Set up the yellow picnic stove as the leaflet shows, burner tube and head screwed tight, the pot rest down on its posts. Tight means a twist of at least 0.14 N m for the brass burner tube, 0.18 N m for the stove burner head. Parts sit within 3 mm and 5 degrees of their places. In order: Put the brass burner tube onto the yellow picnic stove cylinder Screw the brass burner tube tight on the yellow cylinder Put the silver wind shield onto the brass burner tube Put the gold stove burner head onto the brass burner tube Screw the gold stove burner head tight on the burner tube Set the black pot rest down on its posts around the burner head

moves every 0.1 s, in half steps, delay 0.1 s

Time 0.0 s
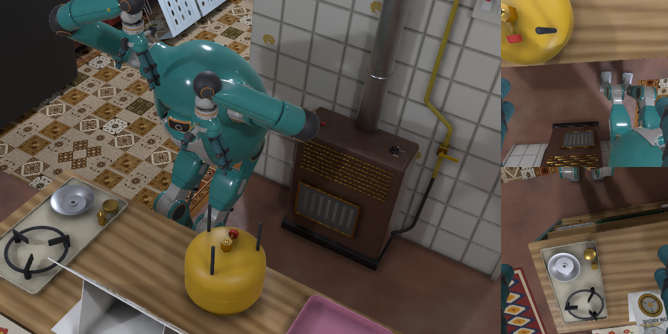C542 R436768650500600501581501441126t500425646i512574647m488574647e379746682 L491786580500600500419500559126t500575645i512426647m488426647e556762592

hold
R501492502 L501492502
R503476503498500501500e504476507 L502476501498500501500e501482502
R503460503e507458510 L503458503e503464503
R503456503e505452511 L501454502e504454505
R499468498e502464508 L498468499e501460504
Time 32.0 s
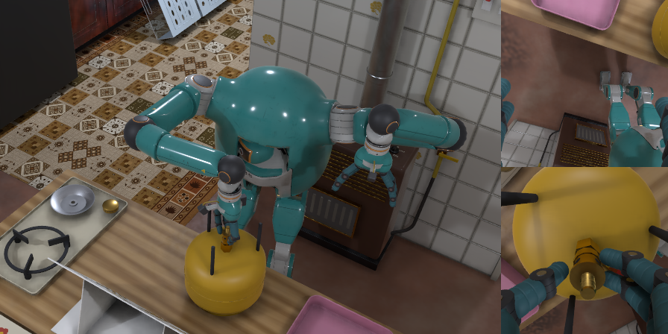C542 R510820541500600500459500591028t500477645i512522646m488522647e448771583 L595777543500600500403500524126t500575645i512426647m488426647e651753578

R500500500500502500500t500505500m500495500
R500500500500506500500t500505500i500495500
R500500500500508500500t500505500i500495500m500495500
R500500500500508500500t500505500i500495500m500495500
R500500500500510500500t500505498i500497499m500496499
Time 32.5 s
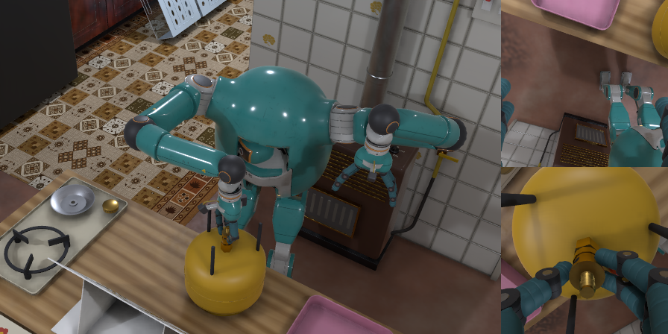C542 R510820541500600500463500593018t500482646i512517647m488518647e448771583 L595777543500600500403500524126t500575645i512426647m488426647e651753578

R498500499500518500500t500514493i500489495m500489495
R498500499500554500500t500523488i500483492m500482492e502490501
R498500499500590500500t500522489i500484493
R498498499500608500500t500523488i500483492m500482492
R500498500500612500500m500481492e500484504
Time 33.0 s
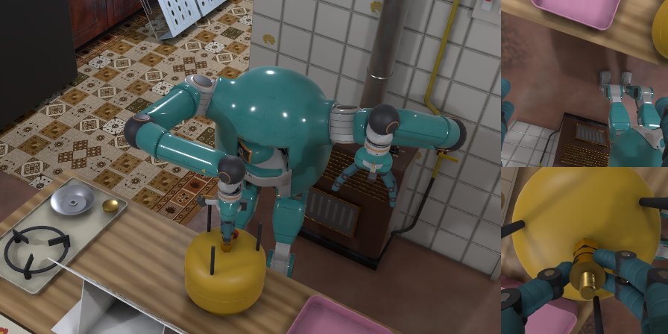C542 R509820541500600500511500599015t500484645i512515646m488516646e448769583 L595777543500600500403500524126t500575645i512426647m488426647e651753578

R500498500498612499500i500482493
R500498500498612499500
R500498500500612500500e502484504
R500498500500612500500
R503498499498612499500e501478507
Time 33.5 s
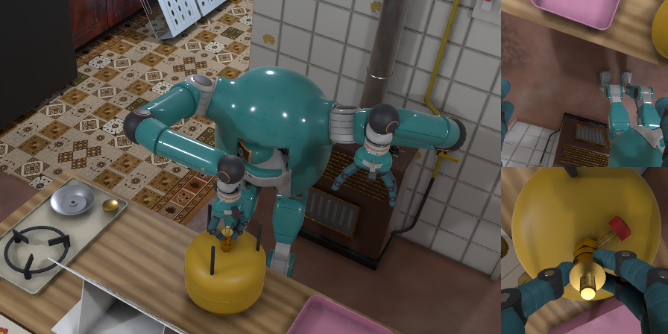C542 R509820542499600501592500540014t500484644i512515646m488516646e448766584 L595777543500600500403500524126t500575645i512426647m488426647e651753578

R503498499498612499500
R501498498500612500500
R501498498500614500500e504480505
R501498498498614499500
R501498498498612499500
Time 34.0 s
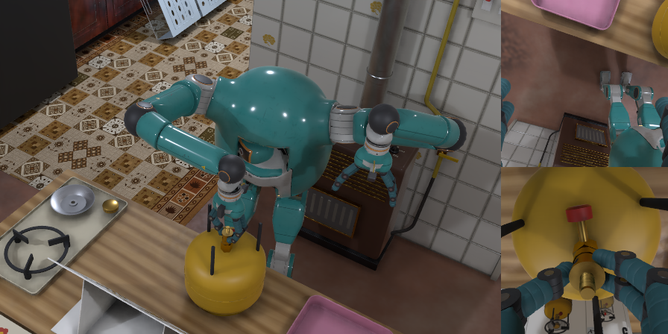C542 R509820542499600500581501441014t500484644i512515646m488516646e449761585 L595777543500600500403500524126t500575645i512426647m488426647e651753578

R502498497501612498500e506482506
R502498497501612498500
R502498497500614500500
R502498497500614500500e509474508
R502498497498614499500
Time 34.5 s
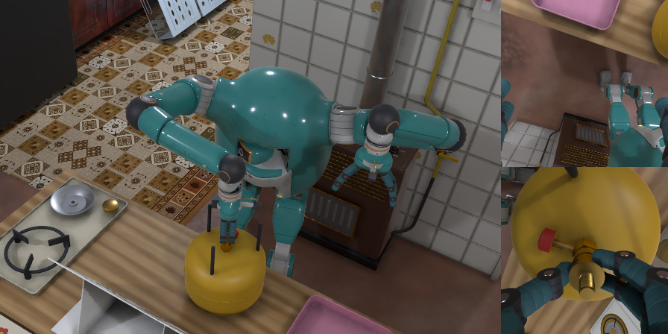C542 R510821542500600501490501401014t500484644i512515646m488516646e450757587 L595777543500600500403500524126t500575645i512426647m488426647e651754578

R502498497498612499500
R500498496500612500500
R500498496500612500500e512476507
R499498497500612500500
R499498497498606499500
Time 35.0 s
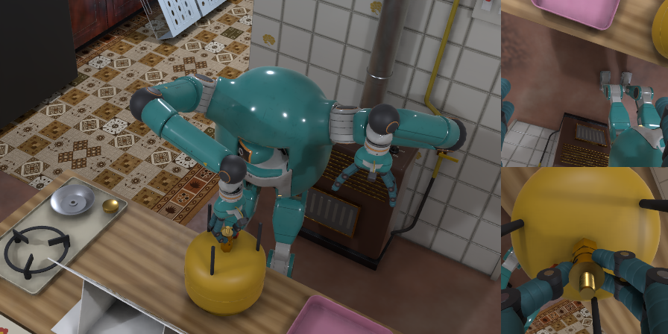C542 R510821542500600500409500458014t500484644i512515646m488516646e452751588 L595777543500600500403500524126t500575645i512426647m488426647e651753578

R499498497500566500500
R501498498500524500500
R501498498500504500500
hold
Rt500518492i500487495m500486494
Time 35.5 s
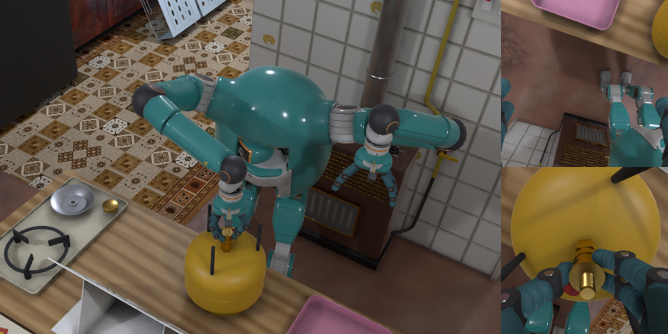C542 R510821542499600500400499498014t500484644i512515646m488516646e454748589 L595777543500600500403500524126t500575645i512426647m488426647e651753578

R500498500500496500500t500506498i500495499m500495499
R500498500500492500500t500499500i500501500m500501500e503494502
R500498500500486500500t500498500i500502500m500502500
R500498500500476500500t500497500i500503500m500503500
R500500500500442500500m500503500
R500500500500408500500
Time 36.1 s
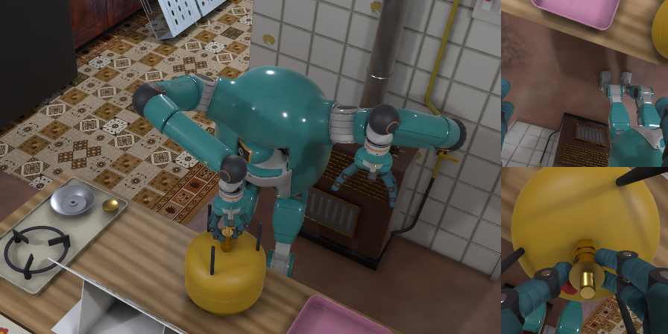C542 R510820542499600500401499487020t500481645i512518647m488519647e454748589 L595777543500600500403500524126t500575645i512426647m488426647e651753578

R499502502500392500500i500502500e488522493
R499500502500388500500t500499500i500503500m500501500
R499500502500388500500t500498500m500501500
R497502501501388503500m500501500e494518494
R498500499499388502500
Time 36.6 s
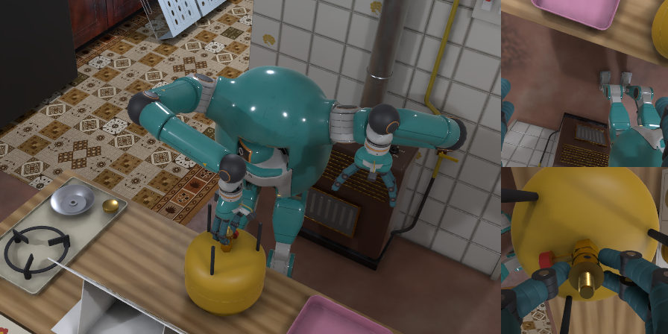C542 R510820542500600500453500412025t500479645i512521647m488521647e451754587 L595777543500600500403500524126t500575645i512426647m488426647e651753578

R498498499500390500500
R497500501502388501500e494520494
R498500499499388502500
R498502499499388502500e496516495
R498500499500390500500
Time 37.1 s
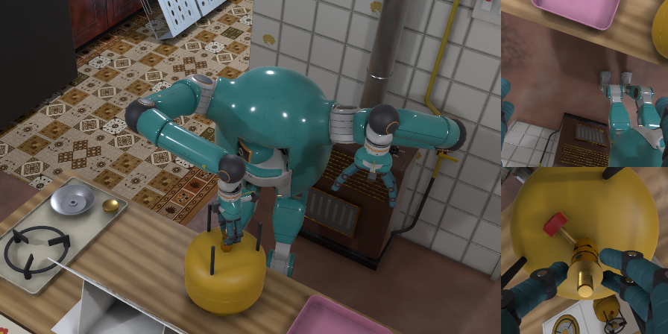C542 R509820542500600500553500415027t500477645i512521647m488521647e449759586 L595777543500600500403500524126t500575645i512426647m488426647e651754578

R500500500502388501500e498514496
R499500497501386503500
R501500498500388500500
R500502500500390500500e498514496
R500500500500388500500
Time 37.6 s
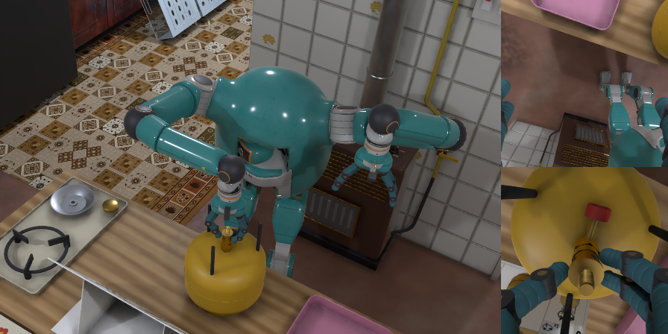C542 R509820542500600500600500502027t500477645i512522647m488521647e448764585 L595777543500600500403500524126t500575645i512426647m488426647e651753578

R501500498499388502500
R501502498499388502500e503512495
R503500499500388500500
R500500500500388500500
R500502500499390502500
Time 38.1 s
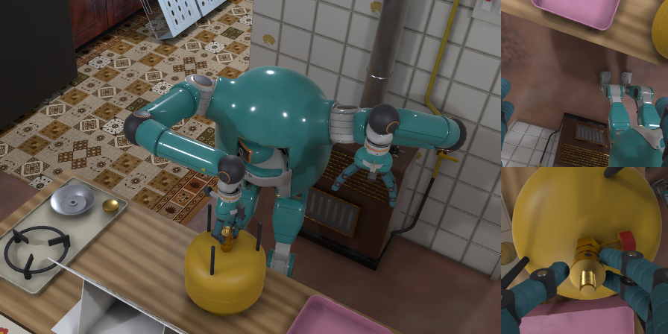C542 R509820541500600500548500587027t500477645i512522647m488521647e448768584 L595777543500600500403500524126t500575645i512426647m488426647e651753578

R503500499499388502500e502510497
R503500499499394502500
R500500500500434500500
hold
hold
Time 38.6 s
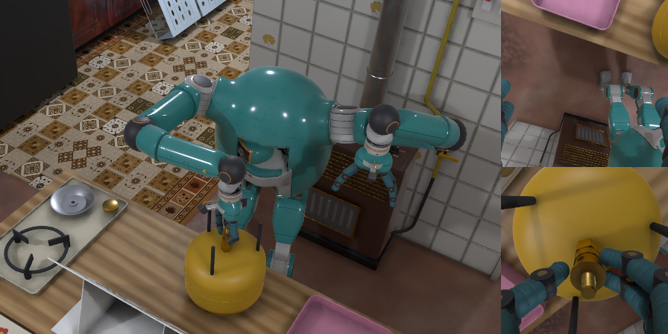C542 R510820541500600500462500592027t500477645i512522647m488521647e448771583 L595777543500600500403500524126t500575645i512426647m488426647e651753578

hold
hold
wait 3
R502500501500502500500t500504500i500495500m500495500
R502500501500504500500
R500500500500506500500t500504500i500495500m500495500
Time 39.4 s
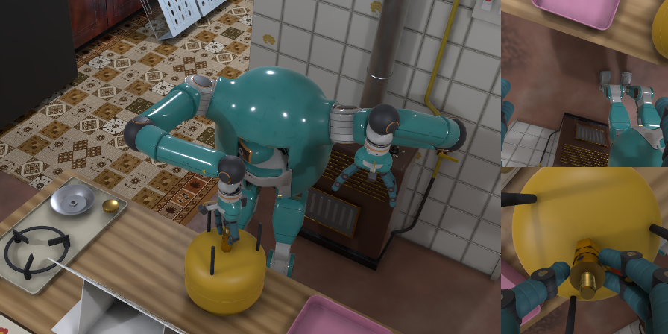C542 R510820541500600500461500592023t500479645i512520647m488519647e448771583 L595777543500600500403500524126t500575645i512426647m488426647e651753578

R500500500500508500500t500504501i500495500m500495500
R500500500500510500500t500504501i500499500m500499500
R500500500500518500500t500504498i500496498m500495498
R498500499500550500500t500514493i500488495m500487495e501486503
R498500499500586500500t500522488i500481492m500480491
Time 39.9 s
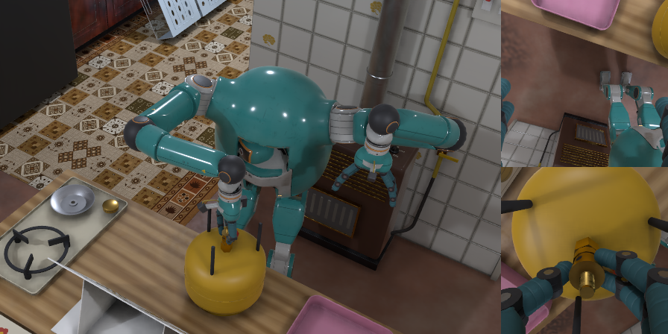C542 R510821541500600500474500597017t500482646i512516647m488517647e448771583 L595777543500600500403500524126t500575645i512426647m488426647e651753578

R498500499500602500500t500524488i500480492m500479491
R498498499500604500500t500524488
R500498500500604500500e499482506
R500498500498606499500
R500498500498606499500
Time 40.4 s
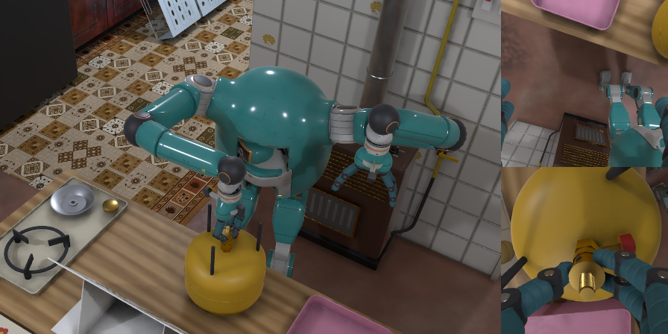C542 R509821542499600500563500578014t500484645i512515646m488515646e448768584 L595777543500600500403500524126t500575645i512426647m488426647e651753578

R500498500500604500500e499484506
R500498500500604500500
R500498500498604499500
R500498500498604499500e500486504
R500498500500604500500
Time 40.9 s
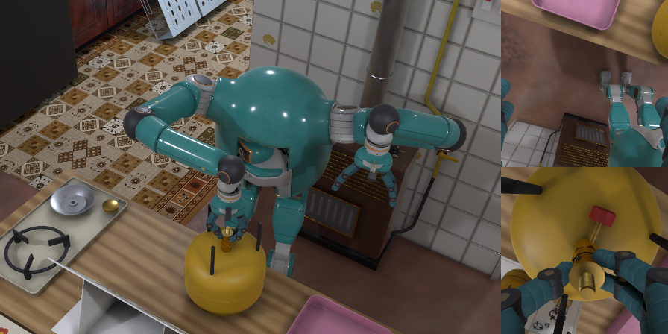C542 R509821542500600500600500492014t500484645i512515646m488515646e448764585 L595777543500600500403500524126t500575645i512426647m488426647e651753578

R502498501500604500500e504480505
R503498499500604500500
R501498498498604499500
R501498498498606499500e504484505
R501498498500606500500
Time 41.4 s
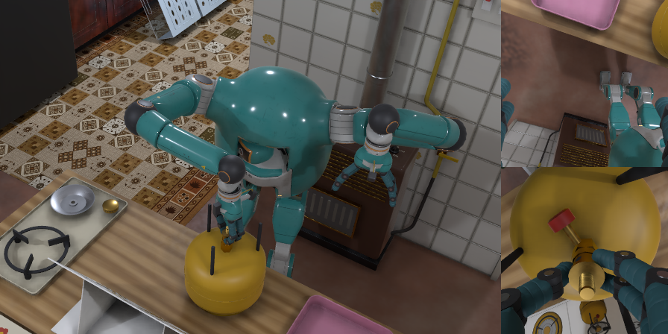C542 R509821542500600500550500413014t500484645i512515646m488515646e449760586 L595777543500600500403500524126t500575645i512426647m488426647e651753578

R501498498500602500500e509478505
R501498498500592500500
R501498498498580499500
R501498498498564499500
R501498498500550500500e507486504
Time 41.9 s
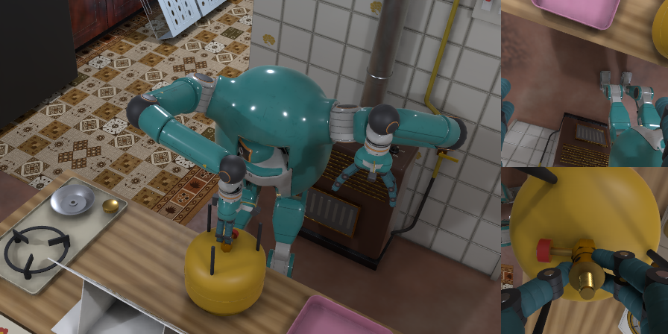C542 R510821542500600500469500405014t500484645i512514646m488515646e450756587 L595777543500600500403500524126t500575645i512426647m488426647e651753579

R501498498500538500500
R501498498500528500500
hold
R501498498500506500500
hold
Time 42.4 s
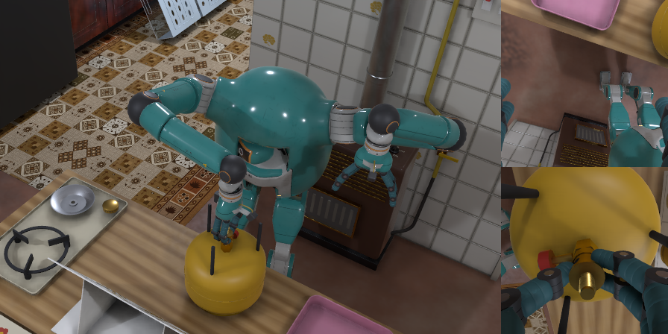C542 R510821542499600500447500415014t500484645i512514646m488515646e451754588 L595777543500600500403500524126t500575645i512426647m488426647e651753578

hold
Rt500513495i500491497m500490497
Rt500501500i500500501m500499500
R498498499t500499500i500501500m500501500
Rt500498500i500503500m500502500
Rt500497499i500504499m500503499
Rt500494499i500508499m500507499
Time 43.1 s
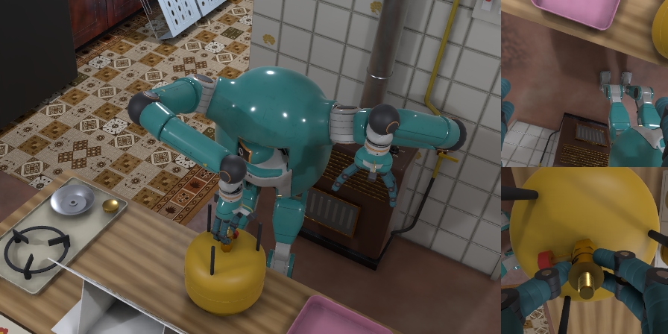C542 R510821542499600500446500416019t500481645i512516647m488517647e451754588 L595777543500600500403500524126t500575645i512426647m488426647e651753578

Rt500493500i500508500m500506500
Rt500496500i500506500
Rt500499501
hold
hold
